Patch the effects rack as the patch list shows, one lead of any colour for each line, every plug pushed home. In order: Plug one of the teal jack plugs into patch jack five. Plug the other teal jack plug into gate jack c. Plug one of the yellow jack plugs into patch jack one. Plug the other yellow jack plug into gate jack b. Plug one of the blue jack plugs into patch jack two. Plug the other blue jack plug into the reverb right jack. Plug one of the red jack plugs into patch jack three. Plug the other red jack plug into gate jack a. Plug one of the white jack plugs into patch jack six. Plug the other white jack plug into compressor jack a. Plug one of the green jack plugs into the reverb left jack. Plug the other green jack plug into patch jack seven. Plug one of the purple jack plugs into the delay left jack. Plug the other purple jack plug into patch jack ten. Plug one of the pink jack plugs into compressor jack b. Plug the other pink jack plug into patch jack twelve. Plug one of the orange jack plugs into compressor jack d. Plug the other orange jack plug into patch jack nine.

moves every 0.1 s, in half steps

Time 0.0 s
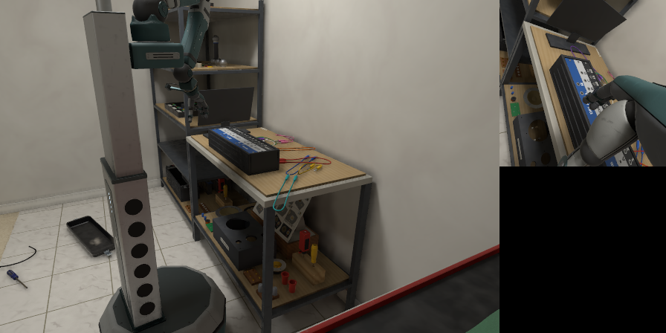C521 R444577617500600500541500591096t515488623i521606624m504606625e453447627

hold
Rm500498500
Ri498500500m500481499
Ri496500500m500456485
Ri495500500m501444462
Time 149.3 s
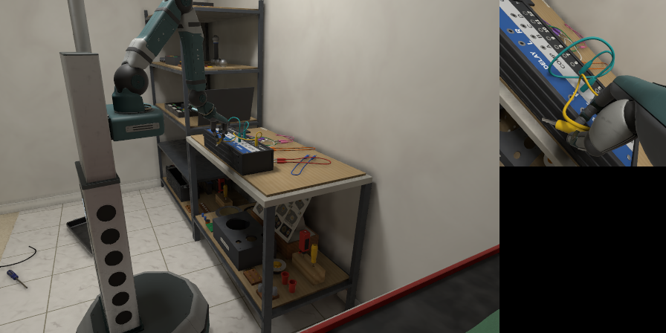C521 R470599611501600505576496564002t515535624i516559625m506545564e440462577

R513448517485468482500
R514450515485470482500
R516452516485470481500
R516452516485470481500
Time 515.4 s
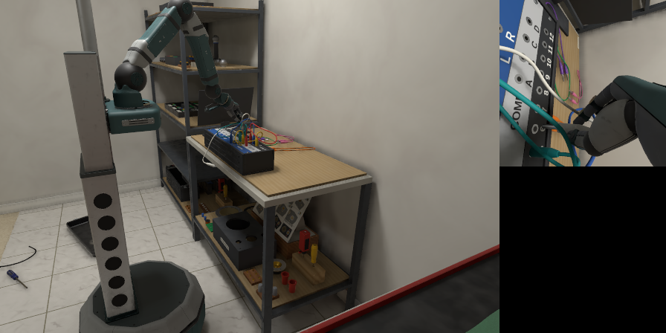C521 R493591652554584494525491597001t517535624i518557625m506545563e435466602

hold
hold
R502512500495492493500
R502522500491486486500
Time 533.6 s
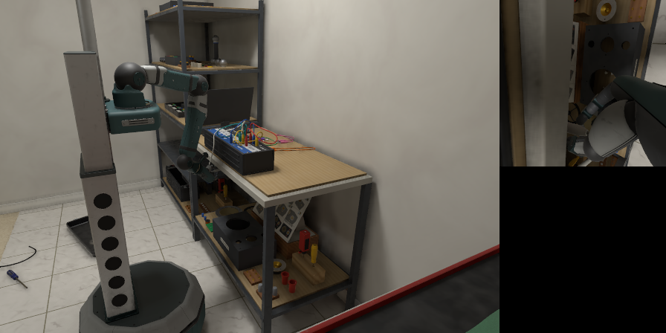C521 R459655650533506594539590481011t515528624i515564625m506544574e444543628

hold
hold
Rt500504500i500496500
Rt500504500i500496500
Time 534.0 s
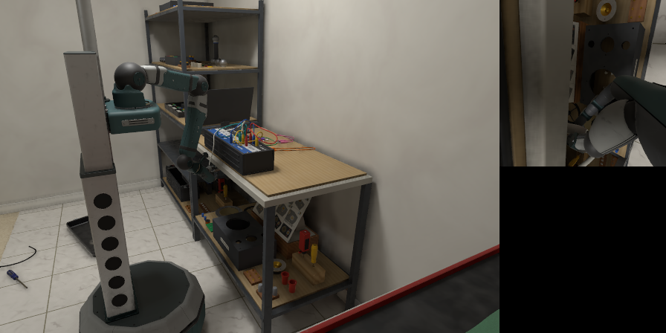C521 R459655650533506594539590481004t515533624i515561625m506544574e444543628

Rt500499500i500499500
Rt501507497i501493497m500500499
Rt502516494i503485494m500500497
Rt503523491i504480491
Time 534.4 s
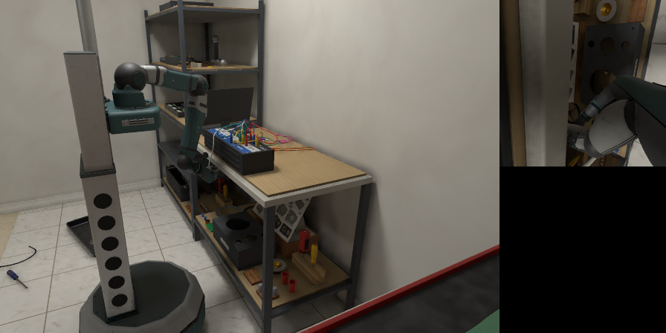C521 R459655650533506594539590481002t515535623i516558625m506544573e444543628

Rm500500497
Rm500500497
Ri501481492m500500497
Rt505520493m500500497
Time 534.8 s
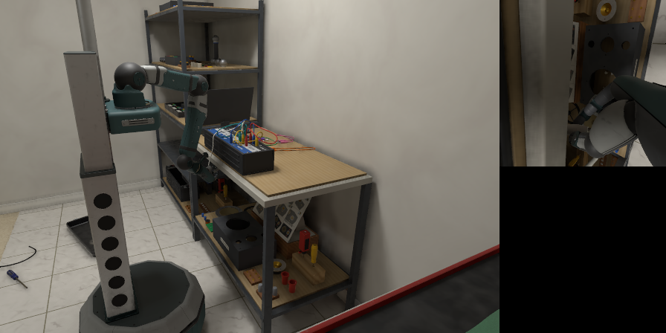C521 R459655650533506594539590481000t513536623i517558624m506544569e444543628

Rm500500497
hold
R491500492500498500500t506520492m500500497
R474502480
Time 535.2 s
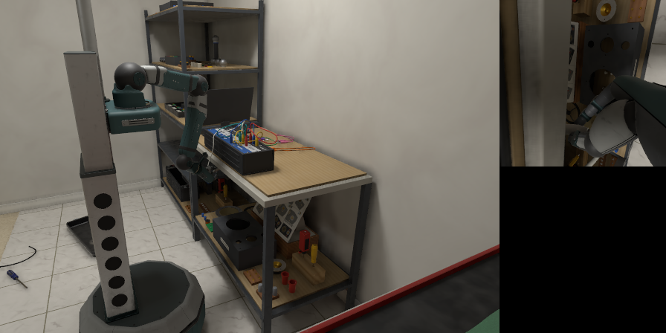C521 R458655649532506594539590481001t514536623i516558624m506544566e444543628

R460502469498496502500
R453500463493494505500m500501497
R461500471493496505500
R479500485
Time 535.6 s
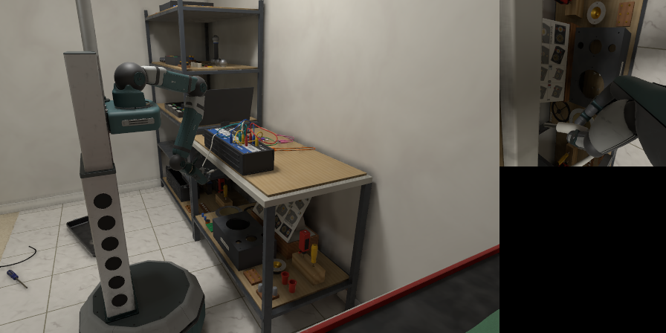C521 R450655643530510595537590479001t516536624i516558625m506545563e442544629

hold
hold
hold
R492488498486496507500
R485474495472494515500
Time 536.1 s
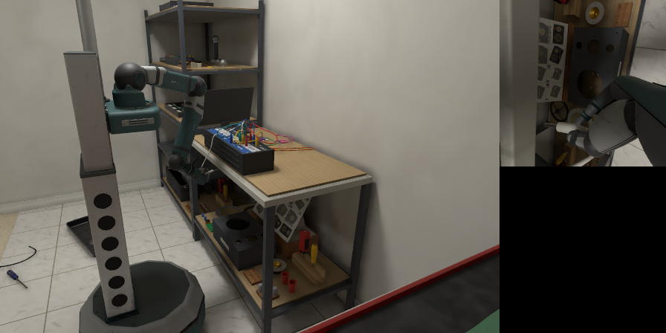C521 R449655642528513595536590476001t516536623i516558625m506545563e442542630

R481466492466492517500
R482466490464490517500
R483462492464488517500
R485452495466486513500
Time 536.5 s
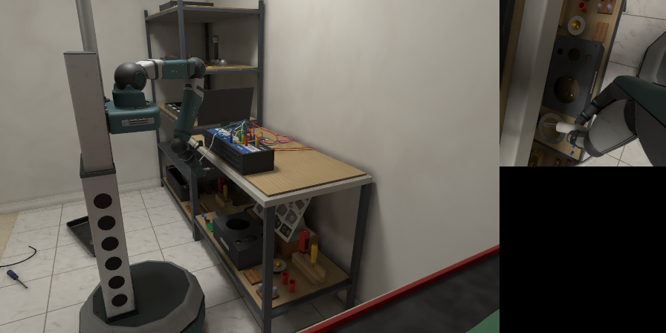C521 R445649640519539590528586457001t516536623i516558625m506545563e441522632

R486432499472480506500
R491414502478474497500
R497398505483470492500
R500392508486468489500
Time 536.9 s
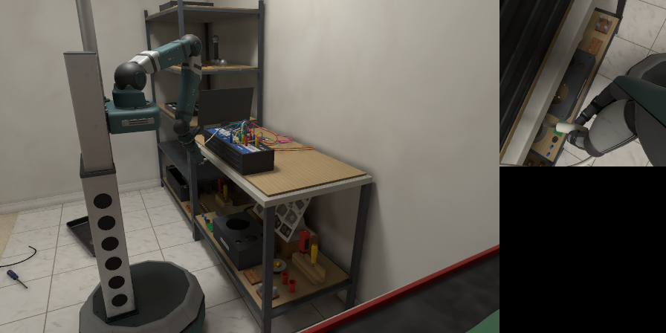C521 R443633640504554584536578448001t516536623i516558625m506545563e438497627

R502392511484466490500t502520492
R506398511481466494500
R509398514481466494500
R515398517485466493500
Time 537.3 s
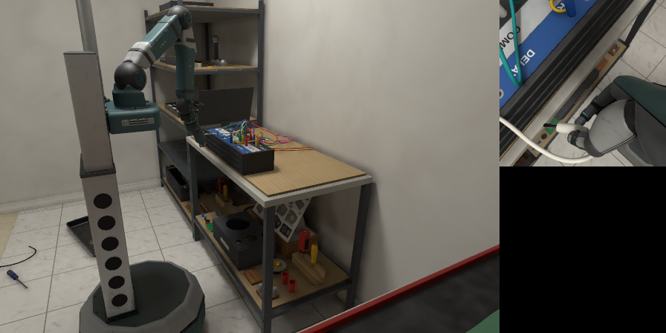C521 R443612642488564576552569450001t515536623i516558625m506545563e430471613

R520400521490466488500
R524404522495466485500
R524414523498464481500
R522426523498466479500
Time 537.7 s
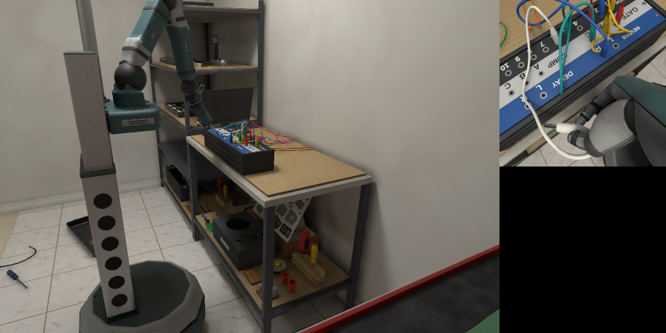C521 R447594645478569569568561459001t515536623i516558625m506545563e420456597

R518440520498466479500
R516450520498466481500
R512458519496466481500
R510462521496466481500
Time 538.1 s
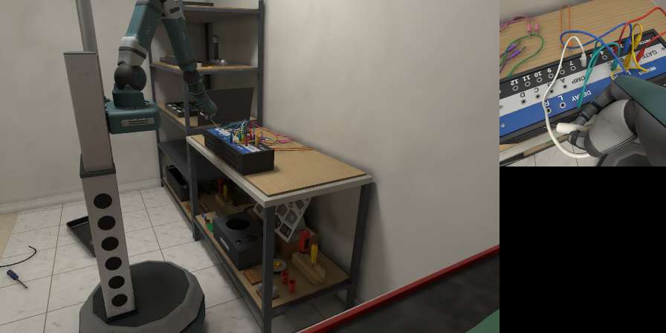C521 R451581649472575560585549480001t515536623i516558625m506545563e415451590

R508464518496466481500
R508466518496466481500
R506468518496466481500
R506470518496466481500
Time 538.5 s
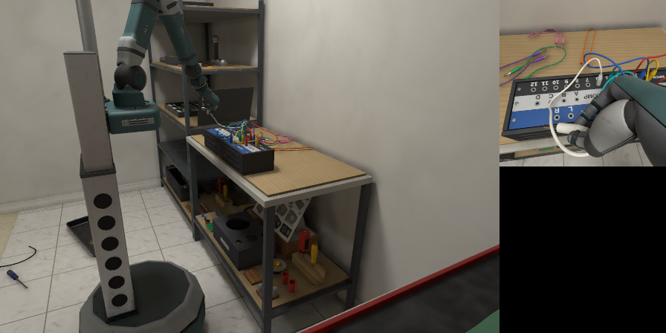C521 R452575652469581550593536500001t515536623i516558625m506545563e412449586

R506474518494466480500
R506478518494466480500
R506480518494468478500
R507482516494468478500
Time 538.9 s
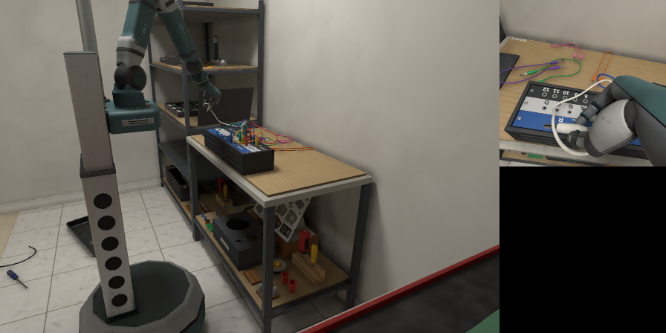C521 R454570655471587539595522521001t515536623i516558625m506545563e410448584

R507486516492468480500
R506490518492468480500
R506492518492468480500
R505494515492468478500
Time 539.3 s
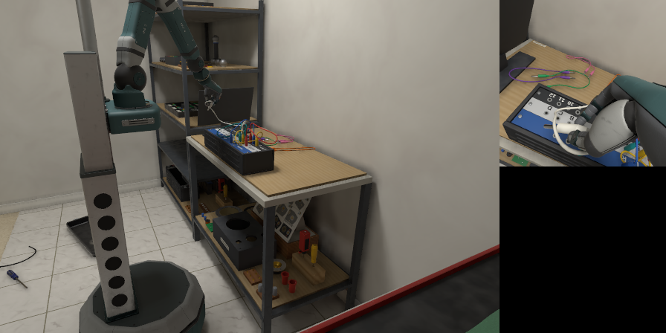C521 R456568658477593528590510542001t515536623i516558625m506545563e410448585

R505496515492468478500
R505498515492468478500
R505498515490468478500
R507498514490468478500
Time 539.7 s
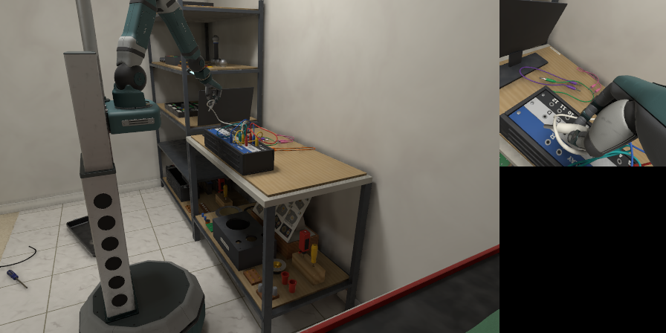C521 R457568661487598518579499561001t515536623i516558625m506545563e411449586

R508500512490470478500
R508502510490470478500
R509504508489470477500
R511506506489470477500
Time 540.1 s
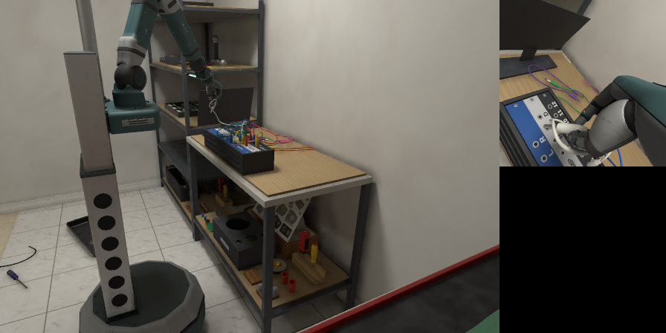C521 R460568663500600509563493577001t515536623i516558625m506545563e412449588

R513508505489470477500
R516510503489472475500
R516512501489472477500
R518514500487472477500
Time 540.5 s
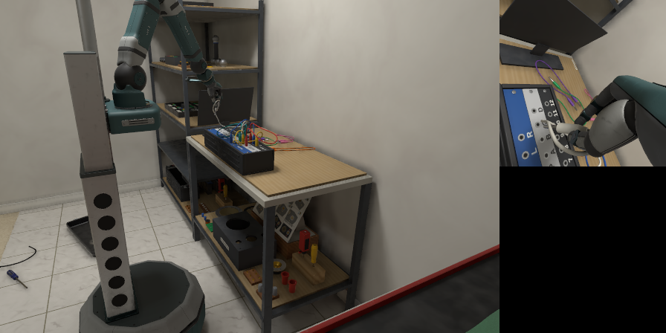C521 R463570663516599502545491589001t515536623i516558625m506545563e413451591

R519514498485472476500
R519516496487472475500
R519516496487472475500
R520518494485472474500t504519493
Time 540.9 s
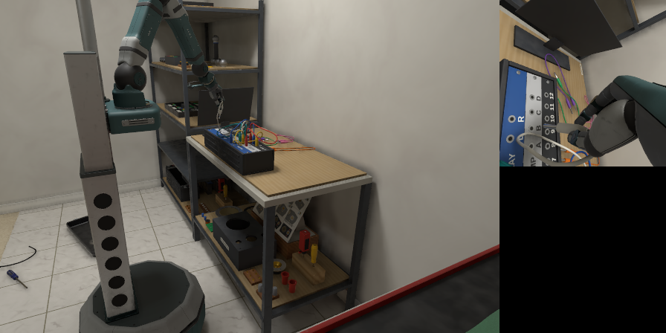C521 R468573663534594498524494597001t515536623i516558625m506545563e416453593

R522518494485472476500
R522522494485474476500
R521538496486478479500
R522556501490482481500
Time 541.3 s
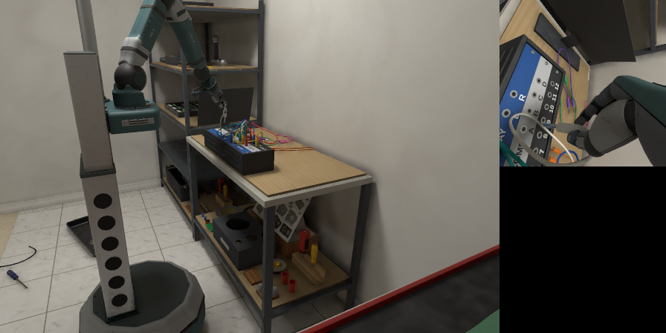C521 R473578662550587496506502600001t515535624i516558625m506545563e420456597

R518566502
R512562503
R506538501500500500500
R500516500
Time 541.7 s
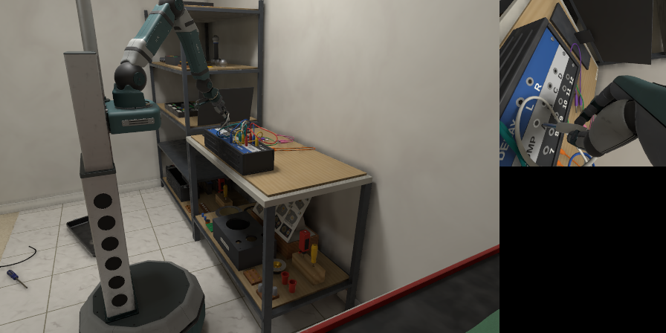C521 R476590662554584495502504600001t515535624i516558625m506545563e426463605

R498502500
hold
hold
hold
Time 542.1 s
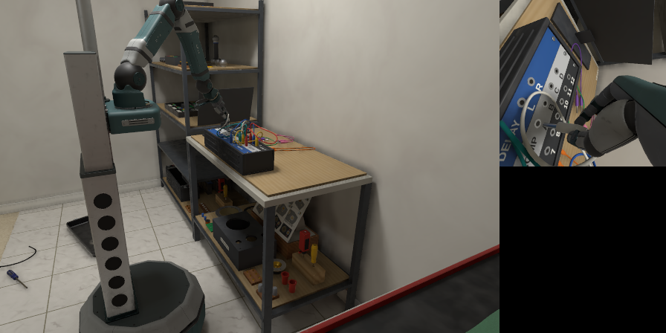C521 R476590662554584495502504600001t515535624i516558625m506545563e426463605

hold
R502512500501498496500
R503524503504496493500
R502526502
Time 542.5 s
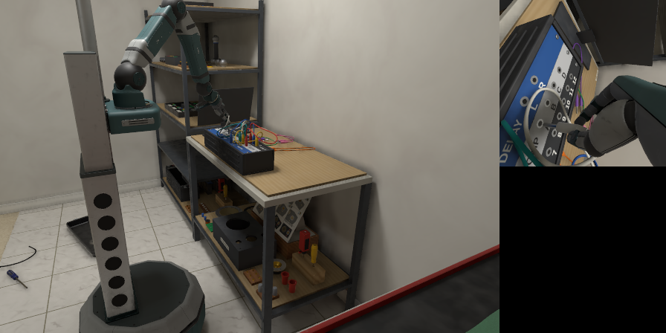C521 R476593663556583497500503600001t515535624i516558625m506545563e428465607

R500520500
R500514500
R500512500
R500508500
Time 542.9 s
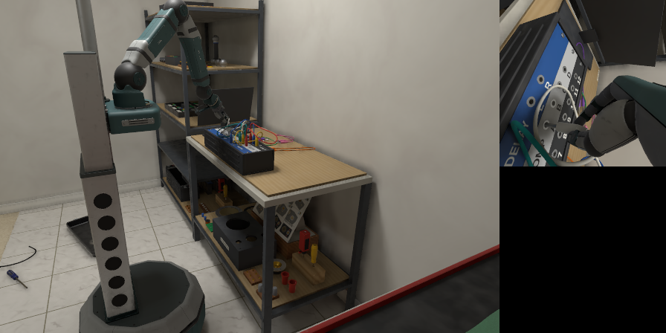C521 R476596663556583497500503600001t515535624i516558625m506545563e429467609

hold
hold
hold
R500502500t505531485i506470484m500500501
R500504500t506539477i508463476
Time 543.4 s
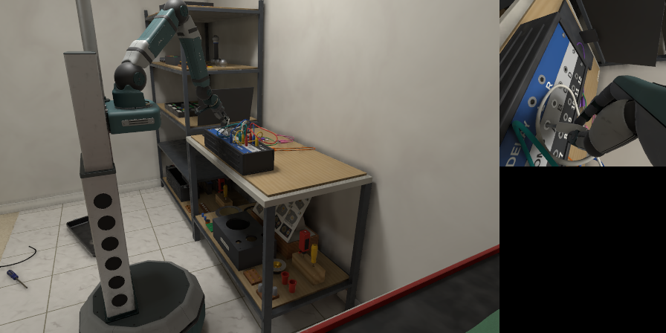C521 R476596662556583497500503600001t515535624i516558625m506545563e430468609

R500506500t507540477i509462476
R502508498t507541476i509461475m500500499
R502512498
R502516498
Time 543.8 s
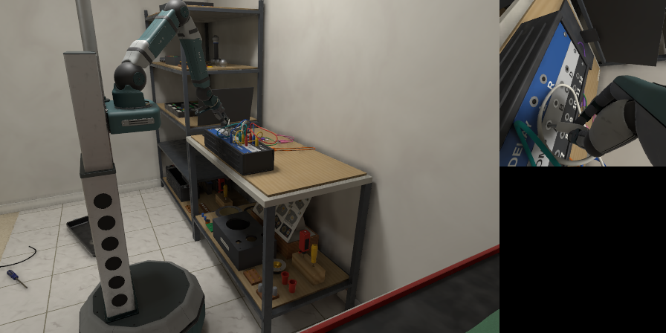C521 R476597663557582498500502600000t515537623i516558624m506545563e430469610

R500520498
R503524497
R503520497
R503524497
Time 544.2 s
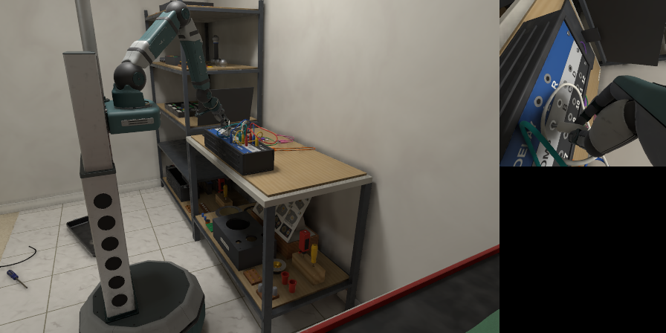C521 R476599662557582498501502600000t514537623i516558624m506545562e431470611

R504524499
Rt507540476
hold
hold
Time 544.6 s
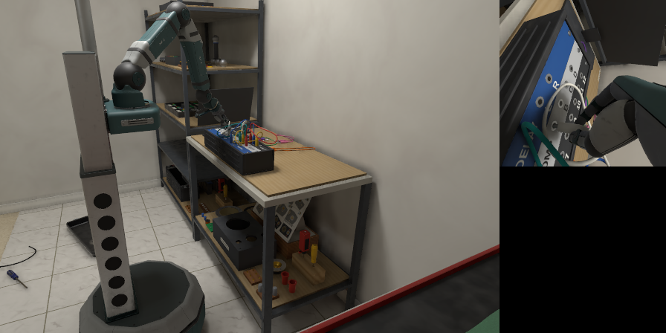C521 R476600662557582498501502600000t513537623i516558624m506545562e432471612

R502508498t507538479i508463477
R500498500t506529487i506471486
Rt502510497i502489497
R502500500t500499500i500501500
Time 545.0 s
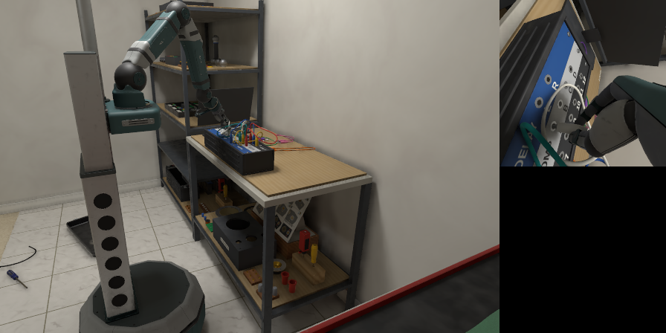C521 R476599662556583498501502600000t514536623i516558625m506545562e431470611

R502500498t499498500i500503500
Rt499499499
hold
R500498500
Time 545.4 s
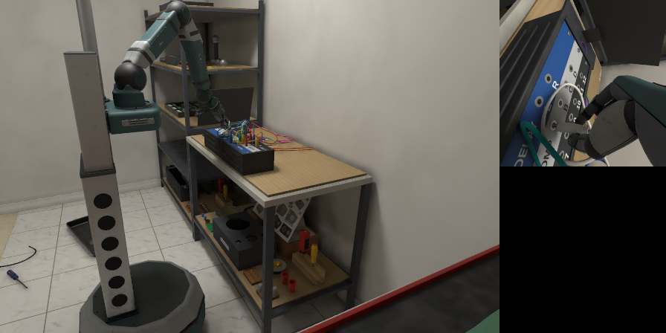C521 R476599662556583497501503600005t513533623i516561625m506545562e431470611

R500484500
R500470500502502500500
R498464498509504498500t503500501i500499500m500499512
R497468495515506497500t503505499i500494498m500499510
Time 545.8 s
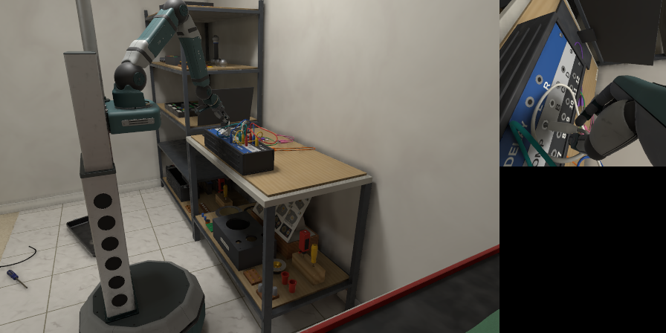C521 R476595662556583498501502600005t513534623i516561625m506545562e429467608

R497482495513506497500t502497501i499502500m500499510
Ri499503501m500500502
R500500500m500500502
Rt500502501i500498501
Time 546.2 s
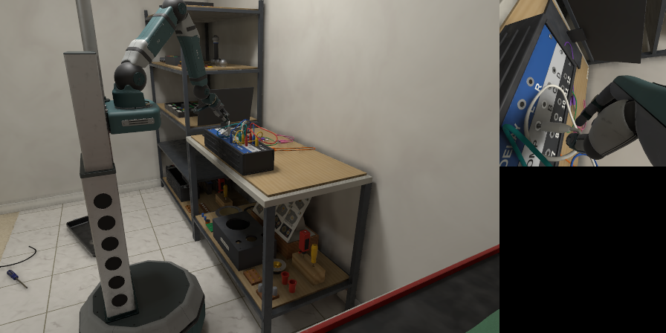C521 R476592662558582502504494600007t515532624i515562625m507543573e428466607

Ri500495500
Rt500504500i501494500
Rt500505500i501494500
Rt500505500i501495500
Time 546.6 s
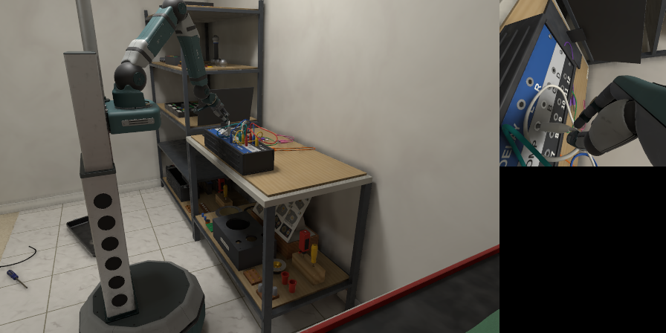C521 R476592662558582502504494600000t515535624i516557626m506544574e428466607

Ri501494500
Rt500505500i501493499
Rt500507499i501492498
Rt500508499i500498499
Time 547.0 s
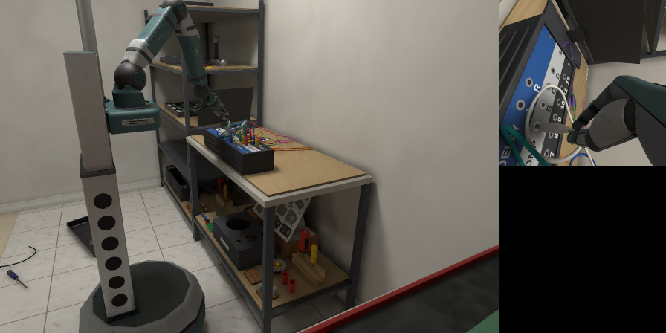C521 R476592662558582502504494600000t515537625i516555626m506544574e428466607

Rt501510497i501490497
Rt503523491i504476490m500500497
Rt505534483i507463481
Rt506538480i509460478m500500497
